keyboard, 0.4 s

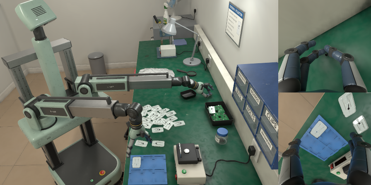R -76 885 839, 0 100 0, 74 0 68, 126, tips 0 -75 146, 12 74 147, -12 74 147. L 449 958 1404, 79 58 17, -23 55 -80, 8, tips 0 7 144, 12 -31 147, -12 -4 144. Camera 1738, -5 54 84, 100 9 0

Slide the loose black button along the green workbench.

L> d1 f9 w6 x1
